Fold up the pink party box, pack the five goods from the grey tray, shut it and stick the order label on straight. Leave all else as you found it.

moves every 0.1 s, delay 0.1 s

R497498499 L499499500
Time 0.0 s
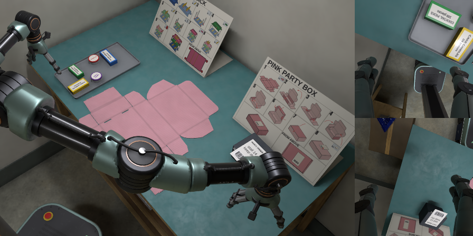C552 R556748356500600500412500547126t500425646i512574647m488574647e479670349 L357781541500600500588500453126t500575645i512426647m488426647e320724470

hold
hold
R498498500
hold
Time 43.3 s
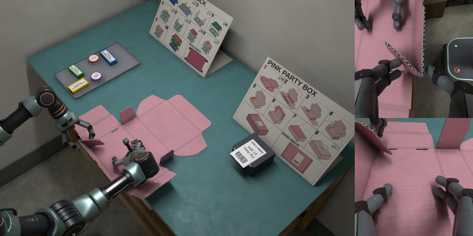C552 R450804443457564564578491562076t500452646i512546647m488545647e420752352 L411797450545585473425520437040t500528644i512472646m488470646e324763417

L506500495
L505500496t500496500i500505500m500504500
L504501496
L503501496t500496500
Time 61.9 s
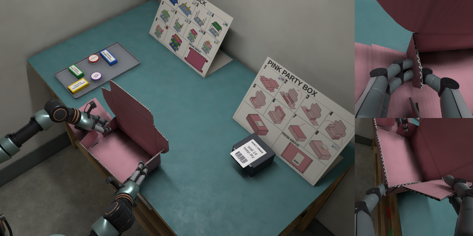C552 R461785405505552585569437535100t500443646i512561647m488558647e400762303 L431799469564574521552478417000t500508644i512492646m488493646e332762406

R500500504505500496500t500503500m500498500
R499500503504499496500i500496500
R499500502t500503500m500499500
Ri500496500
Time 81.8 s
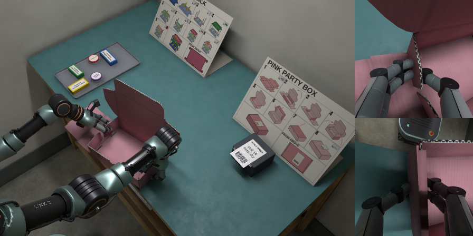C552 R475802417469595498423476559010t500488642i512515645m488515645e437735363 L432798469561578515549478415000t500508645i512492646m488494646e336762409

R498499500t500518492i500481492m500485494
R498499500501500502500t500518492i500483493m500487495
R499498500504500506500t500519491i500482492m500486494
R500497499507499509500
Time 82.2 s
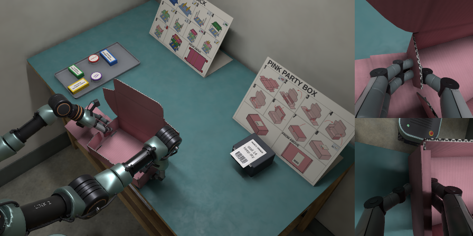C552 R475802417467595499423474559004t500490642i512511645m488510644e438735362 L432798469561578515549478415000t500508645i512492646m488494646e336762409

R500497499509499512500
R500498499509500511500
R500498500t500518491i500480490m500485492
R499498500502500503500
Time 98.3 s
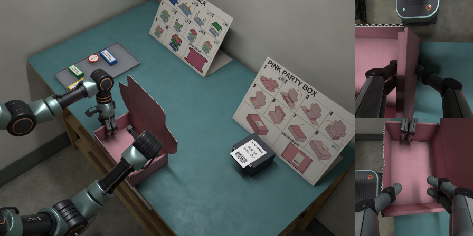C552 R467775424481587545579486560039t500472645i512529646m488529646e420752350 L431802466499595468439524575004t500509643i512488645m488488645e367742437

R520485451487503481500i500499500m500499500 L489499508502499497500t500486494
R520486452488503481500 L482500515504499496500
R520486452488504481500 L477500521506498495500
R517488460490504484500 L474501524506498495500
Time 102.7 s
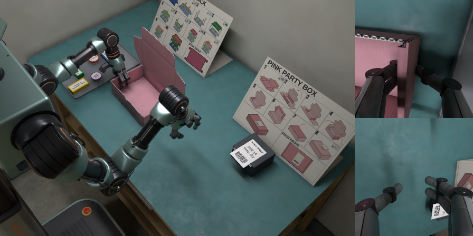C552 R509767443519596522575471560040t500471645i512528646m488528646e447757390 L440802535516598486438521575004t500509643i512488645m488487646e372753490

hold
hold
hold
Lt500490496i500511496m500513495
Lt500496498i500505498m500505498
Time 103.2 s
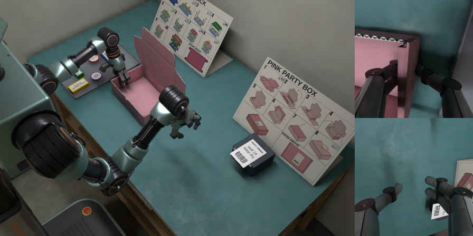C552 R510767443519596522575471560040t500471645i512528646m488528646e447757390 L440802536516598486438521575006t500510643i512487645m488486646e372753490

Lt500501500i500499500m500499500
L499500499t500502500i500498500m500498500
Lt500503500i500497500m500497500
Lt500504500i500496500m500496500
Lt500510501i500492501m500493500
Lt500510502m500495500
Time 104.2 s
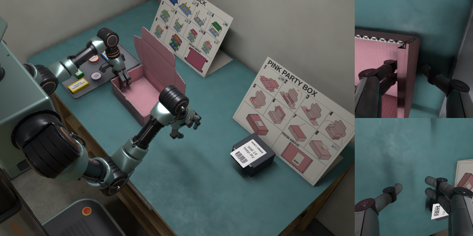C552 R510767443519596522575471560040t500471645i512528646m488528646e447757390 L440802536516598486438521575028t500523645i512478646m488478646e372753490

L507486504501503496500m500498500
L508475506499504494500i500499500
L507465505496503492500
L503465503494502493500
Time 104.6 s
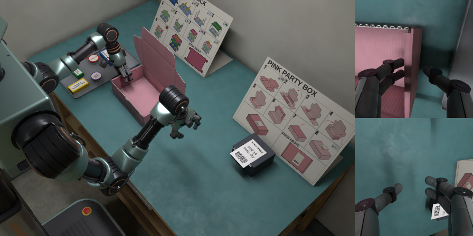C552 R510767443519596522575471560040t500471645i512528646m488528646e447757390 L443793538522596484443527578032t500525646i512476647m488476646e372751494

L500472502494501495500
L494483507496500497500
L489490513
L489500513
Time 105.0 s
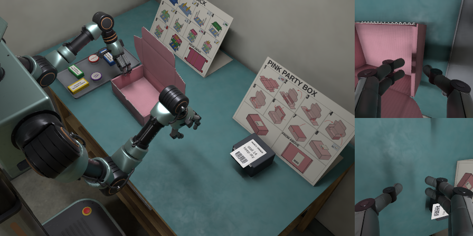C552 R510767443519596522575471560040t500471645i512528646m488528646e446757390 L442785540527594478445534576032t500525646i512476647m488476646e370749498

L494509506
L497513501
L499511499
L499511499
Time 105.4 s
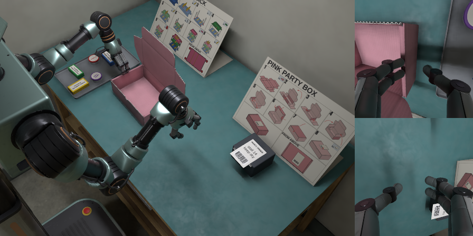C552 R509767443520596522575471560040t500471645i512528646m488528646e446757390 L440788543528593478445535576033t500525646i512475646m488475646e368748501

L499514499500500501500
L499514500
Li500503501m500501501
L499509499m500502501
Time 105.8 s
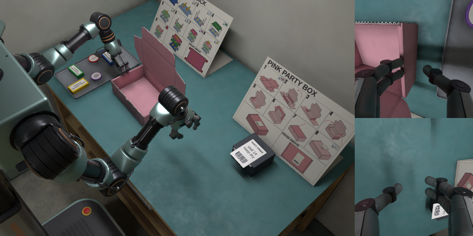C552 R509767443520595522575471560040t500471645i512528646m488528646e447756390 L440789543529593477446536576035t500525646i512473646m488474646e368747501

L499504499i500504501
L499496499i500505501m500503501
L499488499m500503501
L499483498i500504500
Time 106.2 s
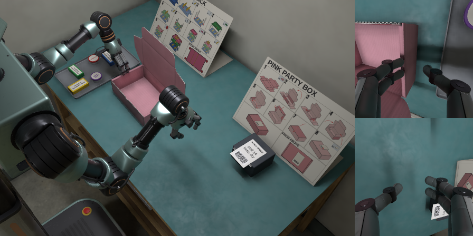C552 R510767443519596522575471560040t500471645i512528646m488528646e447757390 L440787543527593477445535576032t500525646i512476647m488476647e368747501

L499483498i500501500m500500499
L498489498i500499500m500499500
L499495499i500498500m500499500
hold
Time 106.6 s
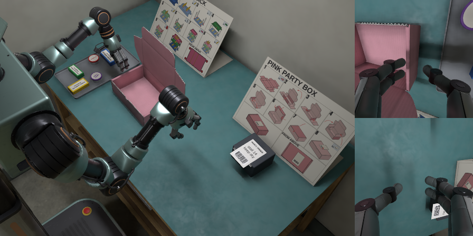C552 R509767443520596522575471560040t500471645i512528646m488528646e447757390 L440783543527594478445534576032t500525646i512477647m488476647e368747502

hold
L488498496501500501500t500502500i500498500m500499500
L474496492503499503500t500510500i500490500m500490500
L457495488504498505500t500513500i500487500m500487500
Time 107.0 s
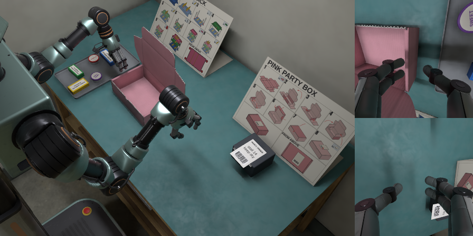C552 R510767443519596522575471560040t500471645i512528646m488528646e447757390 L437783542526594479444533576034t500526646i512475647m488475647e367747502

L446495486505497507500
L439497485506497509500
L441500485507497509500
L442506485507497511500
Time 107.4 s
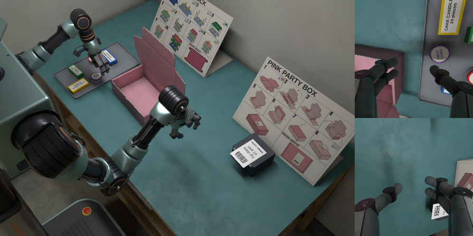C552 R509767443519596522575471560040t500471645i512528646m488528646e447757390 L411781536515598489438518576058t500538646i512463647m488463647e340749500

L447510485507496512500
L457511488507497510500
L468509491505498508500
L482505495
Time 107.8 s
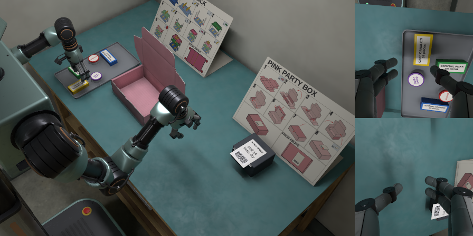C552 R509767443519596522575471560040t500471645i512528646m488528646e447757390 L394785532503600499433503575058t500538646i512463647m488463647e325746498

L493501498501499502500
hold
hold
L498508500
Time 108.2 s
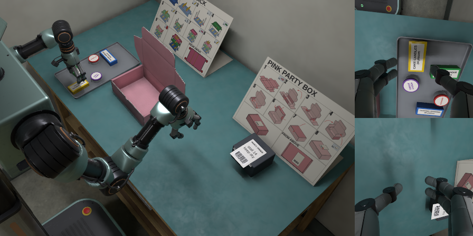C552 R510767443519596522575471560040t500471645i512528646m488528646e447757390 L391786532500600500432500574058t500538646i512463647m488463647e321744498

L496518501
L495527502
L495531503
L497530501
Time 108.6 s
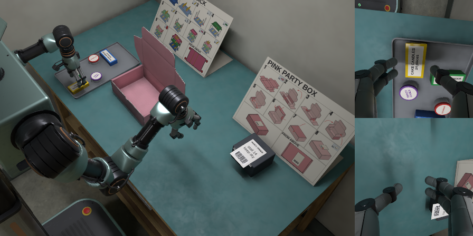C552 R509767443520596522575471560040t500471645i512528646m488528646e447757390 L389795533500600500432500574058t500538646i512463647m488463647e320746495

L499526499
L500515499
L499505499
hold
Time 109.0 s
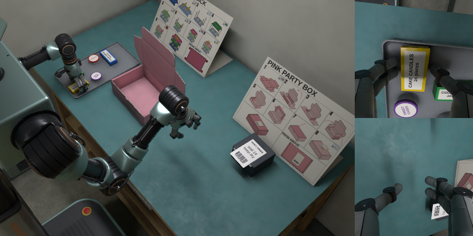C552 R509767443519596522575471560040t500471645i512528646m488528646e447757390 L389804533500600500432500574058t500538646i512463647m488463647e322750490

Lt500496500i500504500m500504500
Lt500495500i500505500m500505500
Lt500495500m500505500
Lt500495500i500505500m500505500
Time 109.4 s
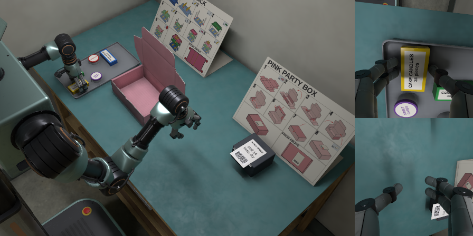C552 R510767443519596522575471560040t500471645i512528646m488528646e447757390 L389804533500600500432500574051t500534646i512465647m488466647e322750490

Lt500495500i500505500m500505500
Lt500494500i500505500m500505500
Lt500494500i500505500m500505500
Lt500499500i500505500m500501500
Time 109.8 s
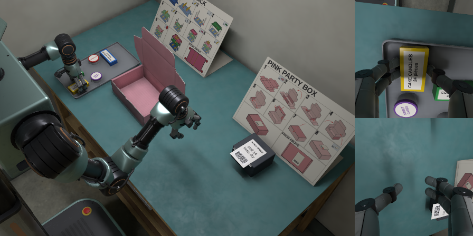C552 R509767443519596522575471560040t500471645i512528646m488528646e447757390 L389804533500600500432500574043t500530646i512469647m488470647e322749490

Lt500498499i500501499
Lt500494498i500504499m500505499
Lt500489497i500506498m500508498
Lt500487497i500509499m500510498
Li500509498
Lt500489497
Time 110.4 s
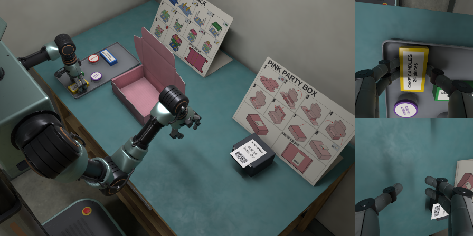C552 R510767443519596522575471560040t500471645i512528646m488528646e447757390 L389804533500600500432500574040t500527645i512470646m488470647e322750490

hold
hold
L499488500502500498500
L500474500503500496500
L504459498504500495500
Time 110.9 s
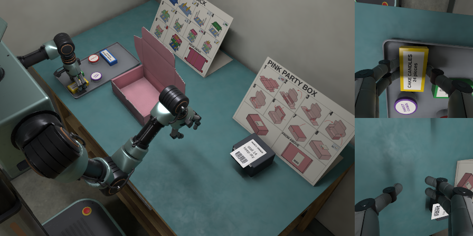C552 R510767443519596522575471560040t500471645i512528646m488528646e447757390 L389799533503600502433500574040t500527645i512470646m488470647e318746493

L511453496504501496500
L526457494504502495500
L541468492504502495500
L551482490505502495500
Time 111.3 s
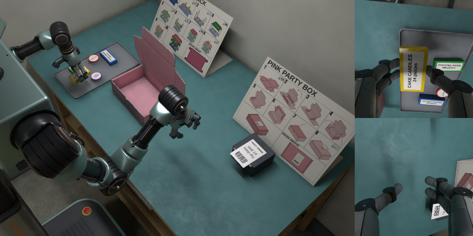C552 R509767443520596522575471560040t500471645i512528646m488528646e447757390 L396784532509599507434501575040t500527645i512470646m488470647e318744497

L554490489505502496500
L558495488503502497500
L561498488
L565500488499502501500
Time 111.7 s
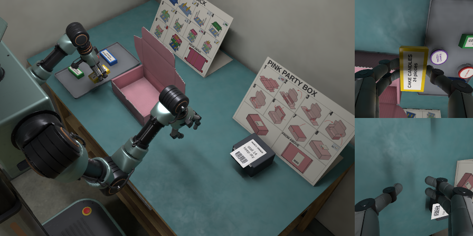C552 R510767443520596522575471560040t500471645i512528646m488528646e447757390 L420781528515598511436501577040t500527645i512470646m488471647e348758483

L566500488495502503500
L565500489493503504500
L565500490493503504500
L557500491494502503500
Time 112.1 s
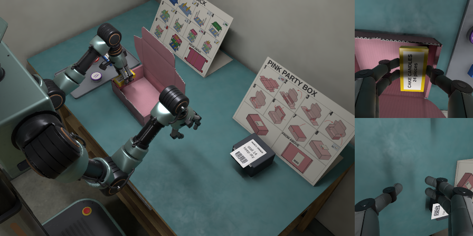C552 R510767443519596522575471560040t500471645i512528646m488528646e446757390 L451781523509600502439504579040t500527645i512470646m488471647e388752474

L545499492496501501500
L528499494497500500500
L511499497
hold
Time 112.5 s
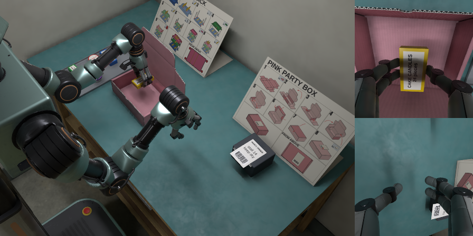C552 R510767443519596522575471560040t500471645i512528646m488528646e446757390 L464781520507600497440507579040t500527645i512470646m488470647e398745476

hold
hold
hold
L499499500
L498499501
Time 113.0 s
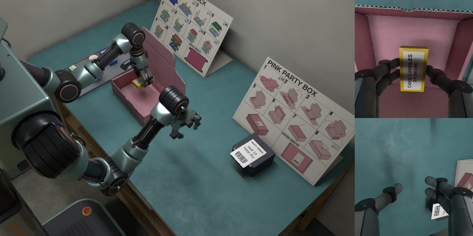C552 R510767443519596522575471560040t500471645i512528646m488528646e446757390 L464781520508600497439507579040t500527645i512470646m488471647e398745476

hold
hold
hold
L499511499500501501500
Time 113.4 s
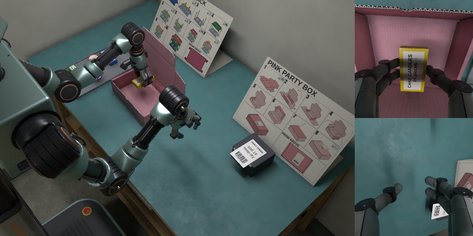C552 R510767443519596522575471560040t500471645i512528646m488528646e446757390 L464781521508600497439507579040t500527645i512470646m488471647e398745476

L499524499500501502500
L499538500501500504500
L499544500502500505500
L499539500
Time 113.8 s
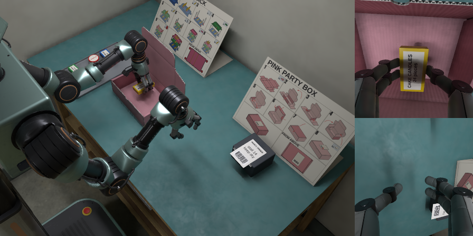C552 R510767443519596522575471560040t500471645i512528646m488528646e446757390 L464793521503600498440504580040t500527645i512470646m488471647e398746476

L499530499501500501500t500492498i500506499m500507499
L499515500t500497500i500502500m500502500
Lt500501500i500499500m500499500
L499499500t500502500i500498500m500498500
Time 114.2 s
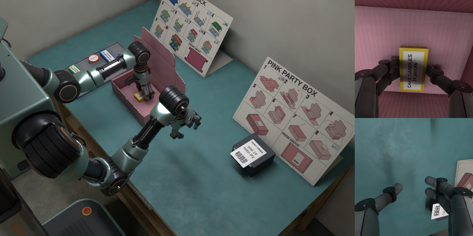C552 R510767443519596522575471560040t500471645i512528646m488528646e446757390 L464804521501600499440502580041t500528646i512469647m488470647e397746476

Lt500503500i500497500m500497500
Lt500504500i500496500m500496500
hold
Lt500504500i500500499m500499500
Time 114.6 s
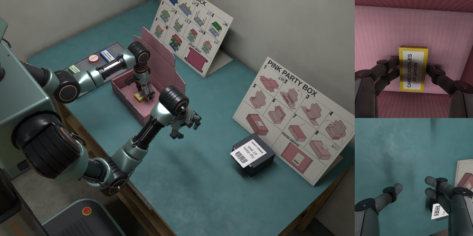C552 R510767443519596522575471560040t500471645i512528646m488528646e446757390 L464804521501600499440502580048t500531646i512466647m488466647e397746476

L499497499i500501500m500501500
L499487499
L499475499499500499500t500502500
L499459500499500498500t500501500
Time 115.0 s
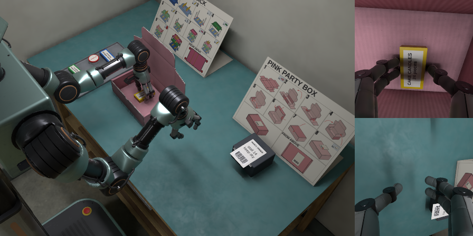C552 R510767443519596522575471560040t500471645i512528646m488528646e446757390 L464799521502600499440502580051t500534646i512466647m488466647e397746476

L497450501t500504500i500496500m500496500
L487454506502502499500t500507500i500493500m500493500
L475466514504503499500t500507500i500493500
L461484524504505499500
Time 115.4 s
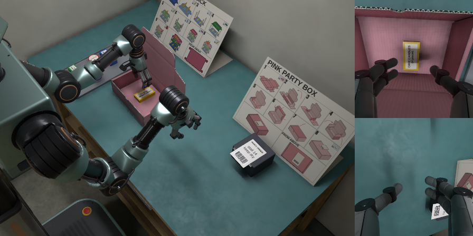C552 R510767443519596522575471560040t500471645i512528646m488528646e446757390 L459782523504600501441502581062t500540646i512461647m488461647e396747477

L452494533503508499500
L449499541502513500500
L450500546501518501500
L451501549501521502500m500499500
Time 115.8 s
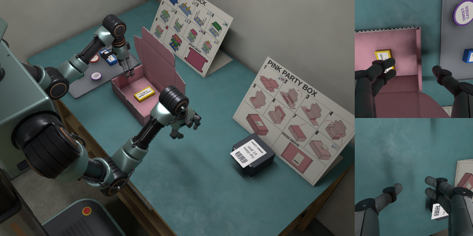C552 R509767443519596522575471560040t500471645i512528646m488528646e447757390 L439780540505600504457499590065t500542645i512459647m488460647e380750490

L453503548500522503500
L453505545500523503500
L452506544500525502500
L451509542499526502500
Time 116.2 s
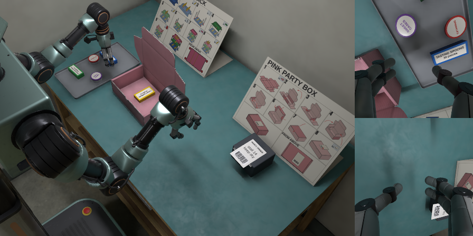C552 R510767443519596522575471560040t500471645i512528646m488528646e447757390 L420783559503600502489498599066t500542645i512459647m488459647e363746505

L451509541499525502500
L461507533500521501500
L471505525500516501500
L485502512500508501500
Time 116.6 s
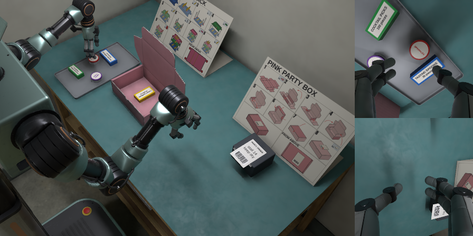C552 R509767443520596522575471560040t500471645i512528646m488528646e447757390 L404786573501600500518500598066t500542645i512459647m488459647e354741512

hold
hold
hold
hold
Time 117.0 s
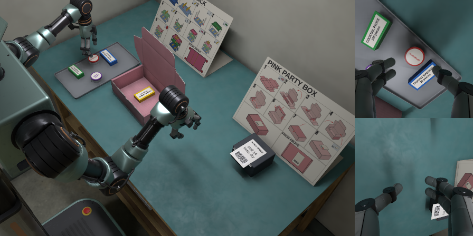C552 R509767443519596522575471560040t500471645i512528646m488528646e447757390 L402786575500600500521500598066t500542645i512459647m488459647e352739514

hold
L500499498
hold
L500498498
L500498498
hold
L500499498500501500500
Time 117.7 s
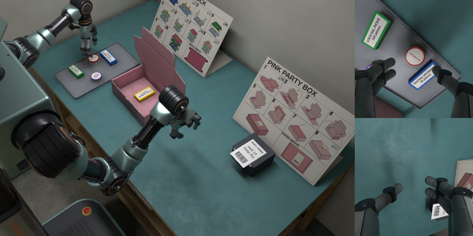C552 R509767443519596522575471560040t500471645i512528646m488528646e447757390 L402786575500600500521500598066t500542645i512459647m488459647e352739513

L499503499
L498512500
L497522501
L497529501
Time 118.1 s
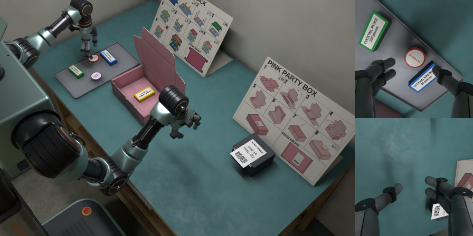C552 R509767443519596522575471560040t500471645i512528646m488528646e447757390 L402790575500600500522500597066t500542645i512459647m488459647e352740513

L498531500
L499528499
L499521498
hold
